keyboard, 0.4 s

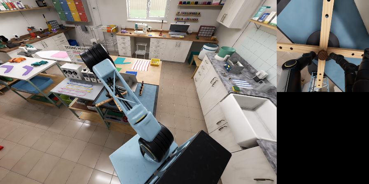R -306 839 726, 0 100 0, 81 0 59, 44, tips 0 -35 176, 30 125 157, 0 32 178, -30 123 159. Base. Camera 947, 0 73 68, 100 0 0

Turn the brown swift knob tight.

> a1 w1 q45 ring 0 1 -1
